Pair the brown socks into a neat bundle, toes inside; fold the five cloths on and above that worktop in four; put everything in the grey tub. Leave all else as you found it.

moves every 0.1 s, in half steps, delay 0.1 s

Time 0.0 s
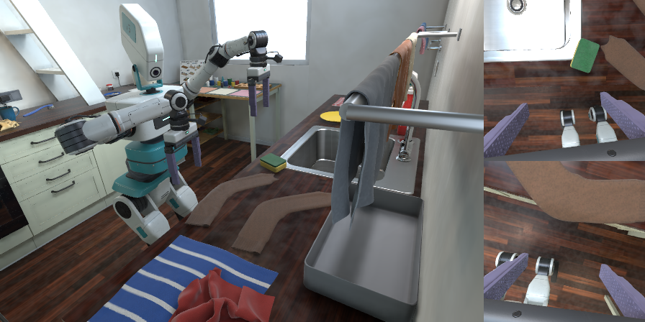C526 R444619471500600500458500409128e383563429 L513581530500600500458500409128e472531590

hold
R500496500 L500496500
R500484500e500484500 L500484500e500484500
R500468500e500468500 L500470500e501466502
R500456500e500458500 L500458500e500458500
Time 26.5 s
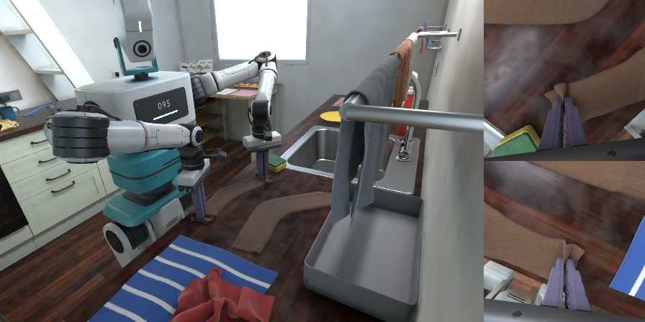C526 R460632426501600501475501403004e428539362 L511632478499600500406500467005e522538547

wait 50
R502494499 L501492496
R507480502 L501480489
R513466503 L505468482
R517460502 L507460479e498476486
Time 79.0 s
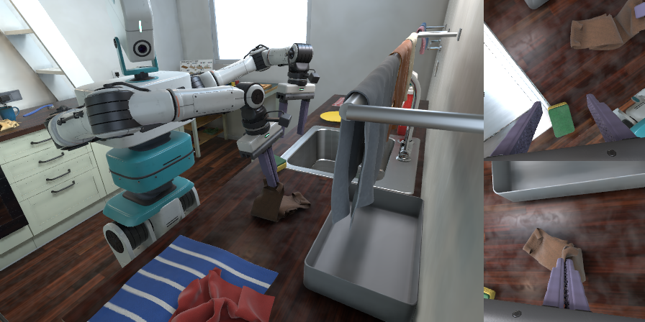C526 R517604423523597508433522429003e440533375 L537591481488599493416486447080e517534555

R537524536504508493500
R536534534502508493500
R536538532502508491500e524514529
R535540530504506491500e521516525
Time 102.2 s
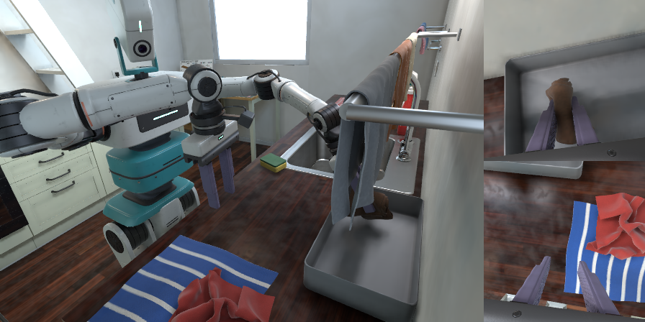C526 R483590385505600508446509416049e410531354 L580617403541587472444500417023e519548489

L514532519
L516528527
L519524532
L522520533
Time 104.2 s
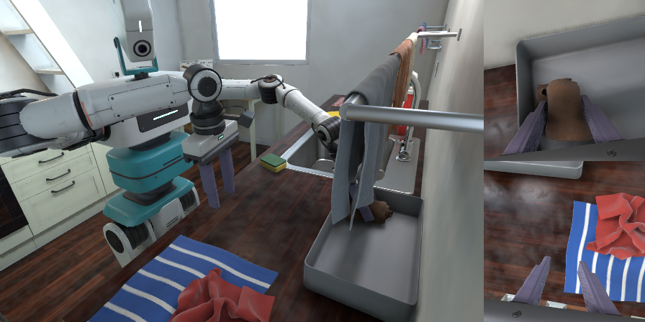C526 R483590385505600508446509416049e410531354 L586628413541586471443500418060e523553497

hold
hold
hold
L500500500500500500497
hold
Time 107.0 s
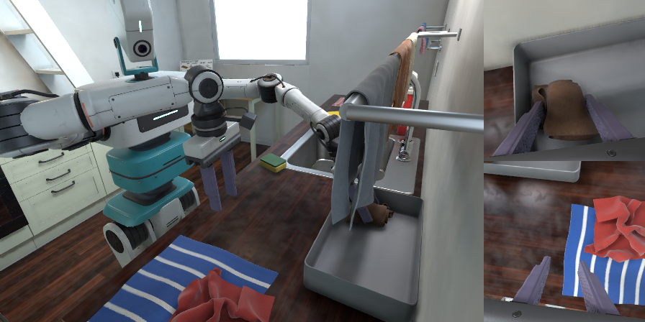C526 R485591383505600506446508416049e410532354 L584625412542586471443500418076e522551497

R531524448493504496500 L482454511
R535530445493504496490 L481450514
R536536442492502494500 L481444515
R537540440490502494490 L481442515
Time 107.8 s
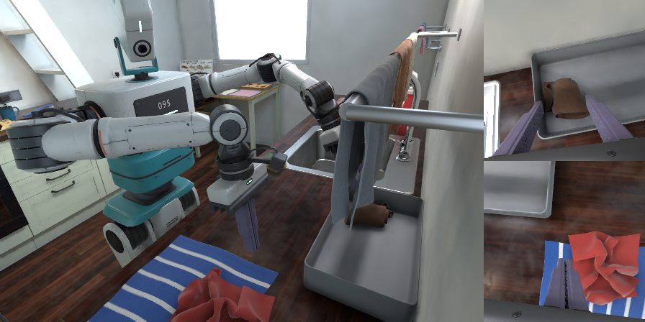C526 R500607358511599495443502418000e417539355 L576602418542586471443500418076e523536507

R519536470493502496500 L468480513502506501500
R514530482 L461494509502514501485
R511528487 L452502507501518502500
R509528489 L445502503501518502490
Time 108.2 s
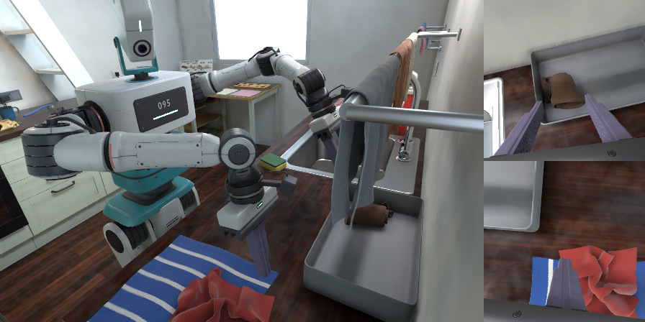C526 R504615351514599490442500419000e420543356 L569596420539587470439500421063e523532513

R508526490 L435502497502518501500
R506524490 L428504493502518501492
R506522490 L421506491501518502500e496488507
R504518493 L416506490501518502493
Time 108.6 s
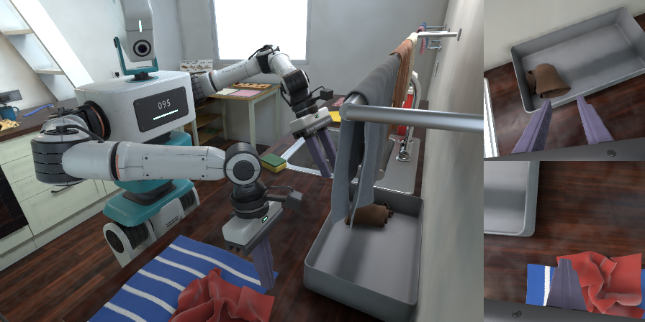C526 R506621349514599490442500419000e422546356 L555597420535587466429501430045e523530517

R503514495 L416506490502518501500
R501512498 L422508488502516501497
R502508499 L435508489501512502500
R502506499 L450506493501508502500
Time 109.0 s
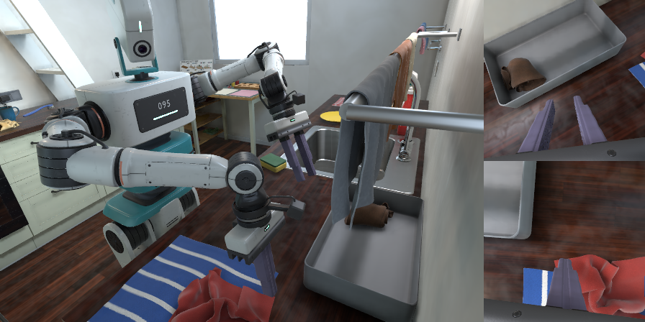C526 R507624348514599490442500419000e423548357 L537598418529588462420501440035e522528517

L472504497
L491502498501502502500
hold
hold
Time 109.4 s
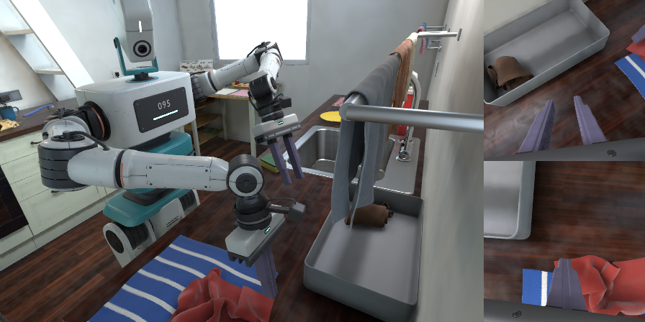C526 R507625348514599490442500419000e423549357 L530599416527588462418500443035e522528516

R502514499
R502528499
R501530502
R501526502
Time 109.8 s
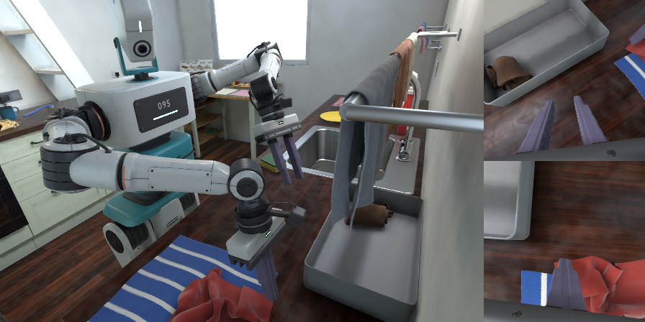C526 R507628348514599490442500419000e423550357 L530599416527588461418500443035e522528516

R500518500
R500510500
R502506501
R506502507
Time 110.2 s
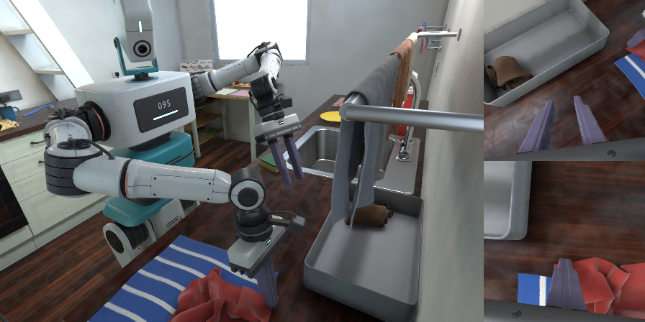C526 R507632348514599490442500419000e424552357 L530599416527588462418500443035e522528516

R510502512
R513502517
R517502522
R519502524
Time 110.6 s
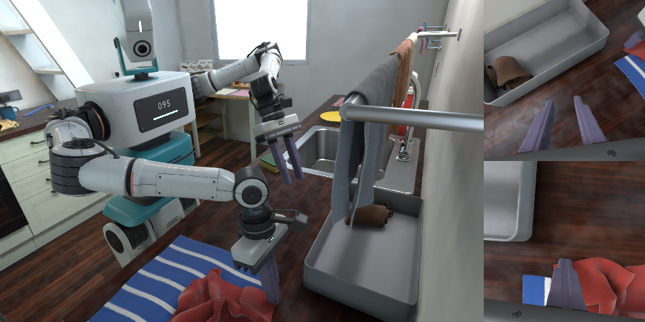C526 R509632350514599490442500419000e426552358 L530599416527588462418500443035e522528516

R519502524
R520502526
R520502526
R520502526
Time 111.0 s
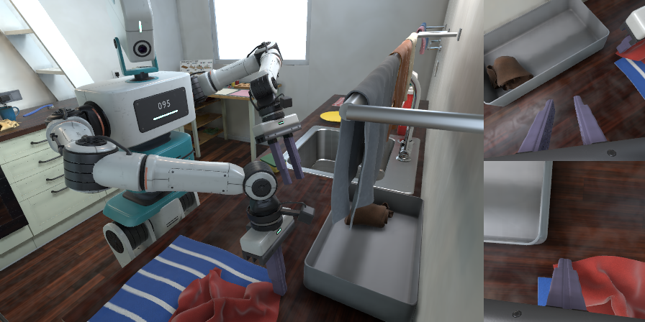C526 R513632356514599490442500419000e430553361 L530599416527588462418500443035e522528516

R517502522
R515502519
R512502513
R507502509
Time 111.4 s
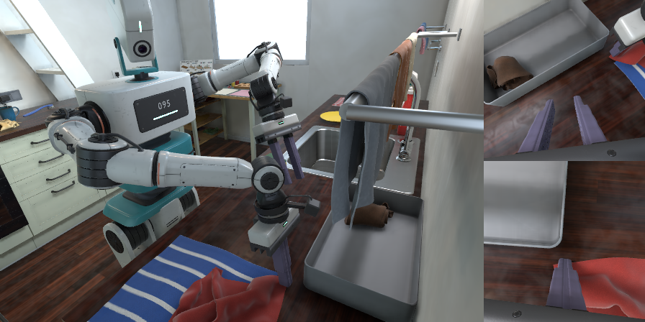C526 R516632360514599490442500419000e434553364 L530599416527588462418500443035e522528516

R503502503
hold
hold
R499488498 L501500498
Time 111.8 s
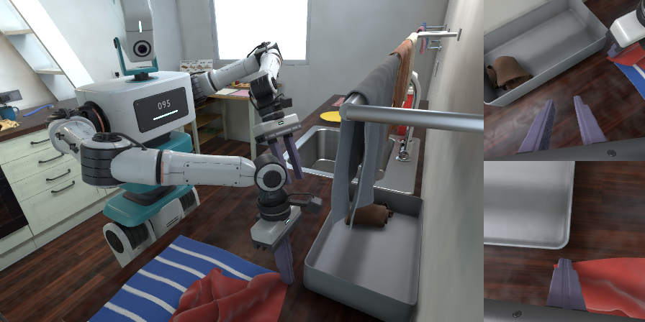C526 R518632362514599490442500419000e435553365 L530599416527588462418500443035e522528516

R499472496 L500502494500500500497
R498460494 L499506488
R495458491499500498510e490470494 L497508482
R491464484499500496508e487472489 L496510478498500499500
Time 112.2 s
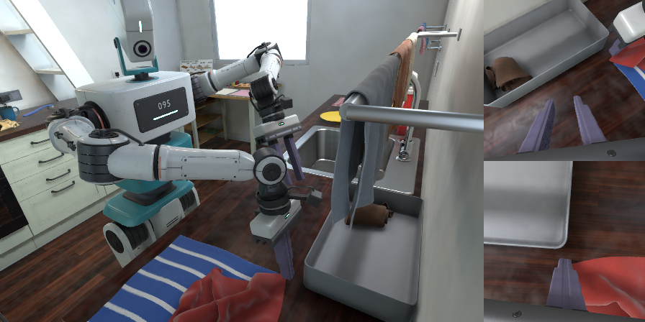C526 R517627361514599490442500419000e434551364 L530600415527588462418500443032e522528514

R486474473497498497513e481486484 L494512472495500497500
R482482457497498497500 L491512467493500496500
R477484448497500497510 L487514462493500496500
R473484439496500495500 L486516458495500495500
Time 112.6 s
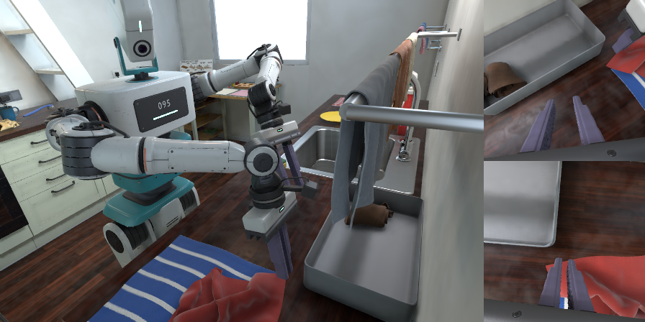C526 R515621355517598488443500418010e429547361 L529602409528587459418500443032e521529509

R469486434496498495520 L486516456495500495500
R468490430497498497500 L486516456493500496500
R469492434497500497506 L485518454493500496500e489506460
R473496439496500495500 L485518452495500495500
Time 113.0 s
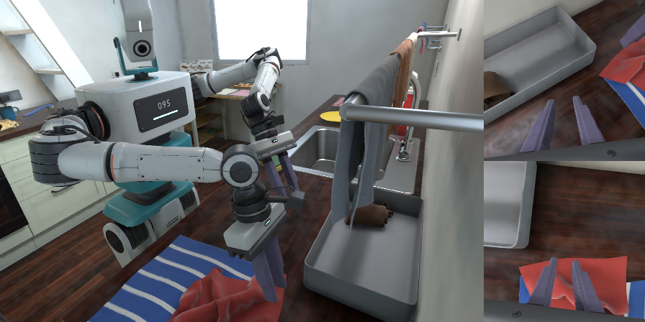C526 R508618341520597486443500418026e420546355 L525606399531584455418500443032e520531501

R476498442 L484516450495500495500
R475502449 L486518450
R476504451 L486520448
R476506451 L484518442
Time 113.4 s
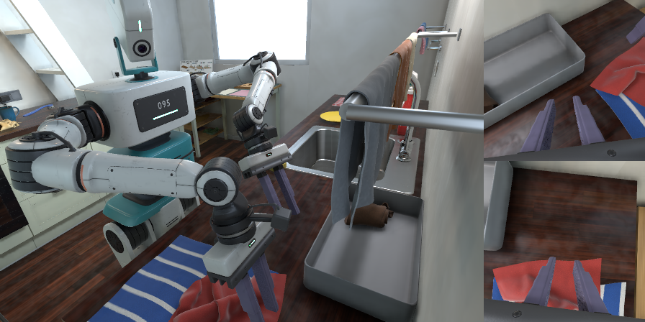C526 R503617328522596485443500418032e414547352 L522610388534581452418500443032e517534491

R476510451 L484518440
R480514456 L484520440
R484514463 L484522442
R487514475 L485524446
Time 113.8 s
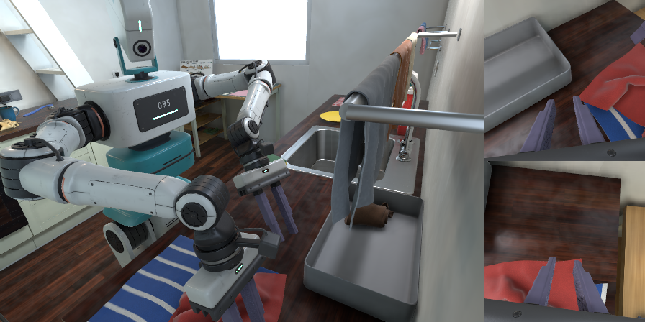C526 R498619318522596485443500418032e411549351 L519615375533581452418500443032e511540478

R492518486 L487528452
R496522493 L489534460
R499524498 L491536469
R502522499 L494532477
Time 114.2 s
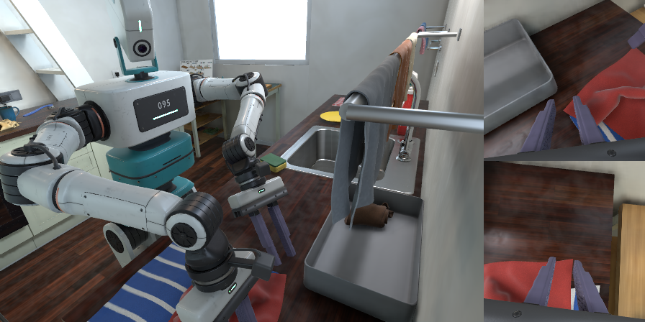C526 R496623314522596485443500418032e411551351 L516621365533581453418500443032e504547469

R501518502499500498500 L496524485
L498514492
R500502500
hold
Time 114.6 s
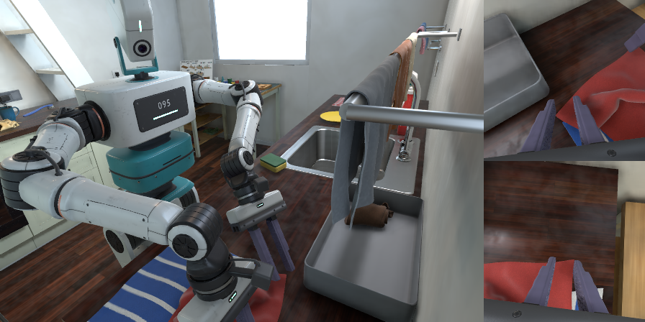C526 R496627314523596485443500418032e410553350 L515626361534581452418500443032e501551465

hold
R501510504 L497510497
R500518508 L494518493
R500520506 L495520495
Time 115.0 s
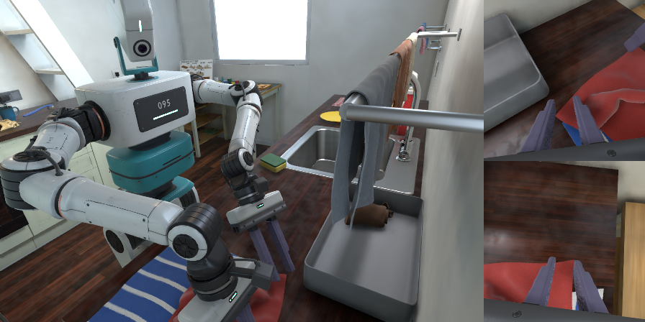C526 R496628314523596485443500418032e410553350 L515627361534581452418500443032e500552465

R500518500 L500516500
R500514500 L501512502
R500508500 L500508500
L500506500
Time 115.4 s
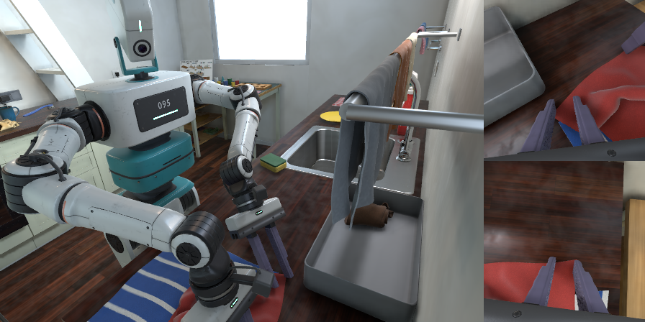C526 R496632315523596485443500418032e411555350 L514631360534581452418500443032e499554464

R500502500
hold
R500502500500500500495 L500506500500500500495
hold
hold
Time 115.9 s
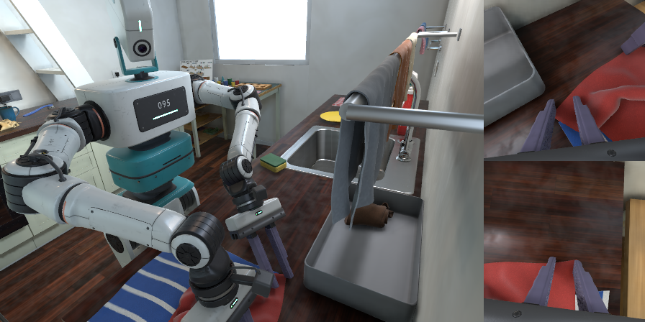C526 R496632315523596484443500418032e410555350 L514631360534581452418500443032e499554464

hold
hold
hold
R500502500501500502496 L500506500502500499495
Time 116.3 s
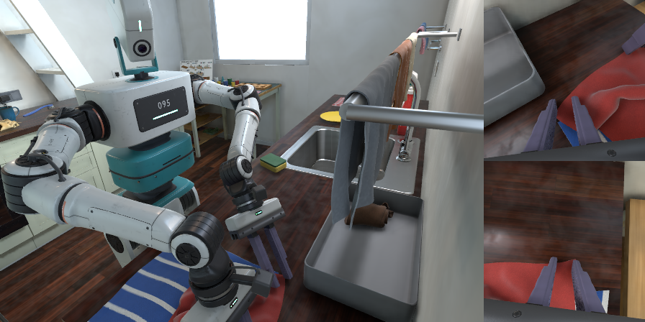C526 R496632315523596484443500418027e410555350 L514631360534581451418500443027e499554464

hold
L501506502
hold
R501502498500500500495 L501506502501500502496
hold
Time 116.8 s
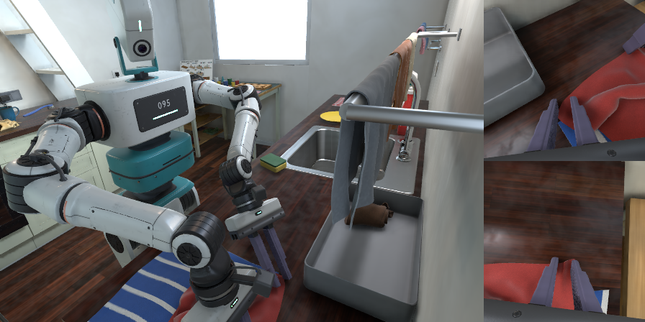C526 R496632315523596485443500418023e411555351 L514631360534581452418500443022e499554464

hold
hold
R500502500500500500495 L501506502502500499495
hold
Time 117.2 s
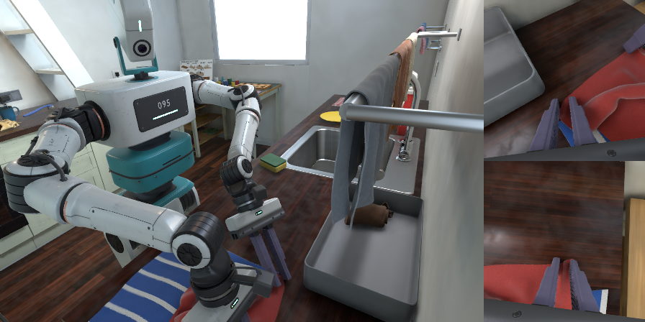C526 R496632315523596485443500418013e411555351 L514631360534581451418500443014e500554464

hold
hold
R499502498500500500493 L500506500500500500493
R499502498500500500493 L500506500500500500493
R499502496498500501495 L503506503502500501495
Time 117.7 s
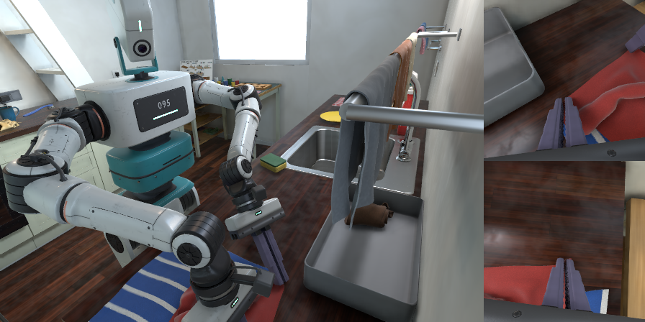C526 R496632315523596485443501418003e411555351 L514631360534580451418500443004e499554464

hold
hold
hold
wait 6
R496492499 L502496506
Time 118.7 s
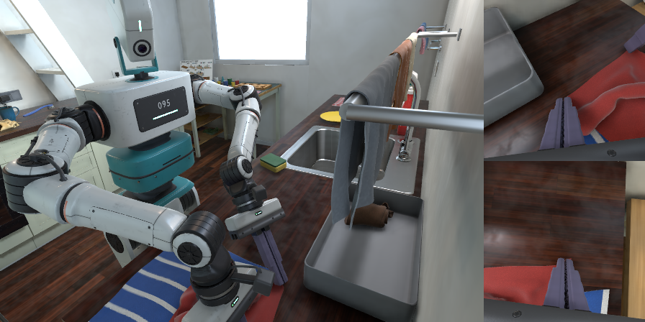C526 R496632315523596485443500417002e411555351 L514631360533581451418499443002e499554464

R493480506498500499500 L498484507
R492466510 L495468505
R490456515498498499500e476470494 L493456506
R489448522499498496500 L491450507
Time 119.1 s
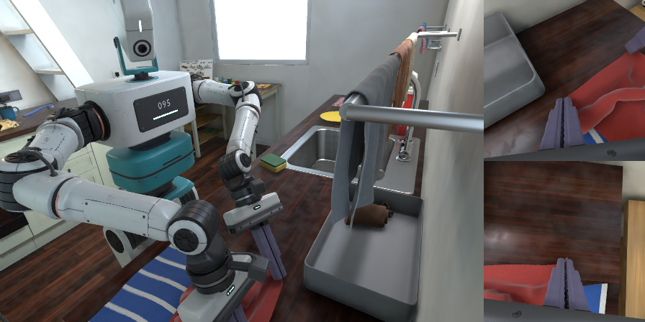C526 R495627317524596483444500417002e408553349 L513626360533581452418500443002e500552465

R488446524499498496500 L487446506
R486444525 L485446506499500498500
R484444523497498497500 L484446509498500499500
R478446525496498495500 L482444511
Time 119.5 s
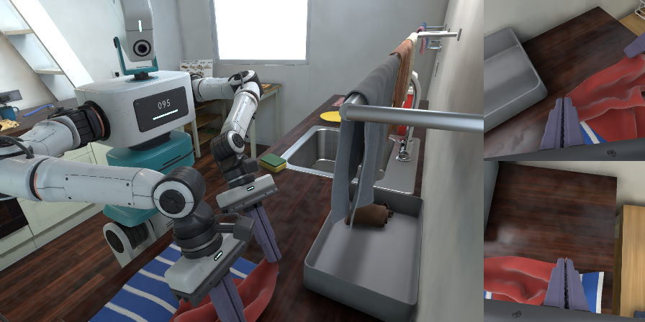C526 R492615322527595482445500417002e401546348 L510614362534580451418500443002e501544466

R474446526499498496500 L481444514498500499500
R471446523499498496500 L480446518
R473446524497498497500 L481446520498500499500
R475446523497498497500 L481446520498500499500
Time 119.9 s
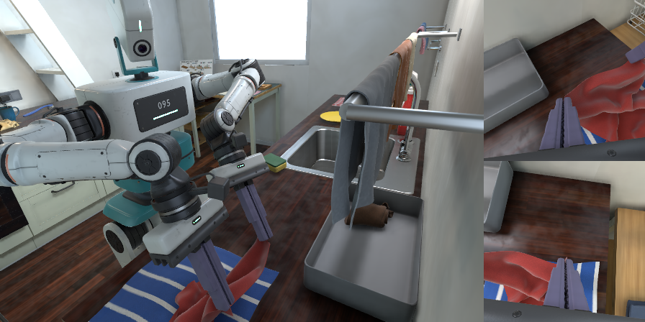C526 R486602327531593480446500416002e392542347 L506602365535579450418500443002e502536470

R477446523499498496500 L485446521498500499500
R481448522498498494500 L488448518498500499500
R487448520496498495500 L493450519498500499500
R495448520497498497500e489478505 L497448518498500499500
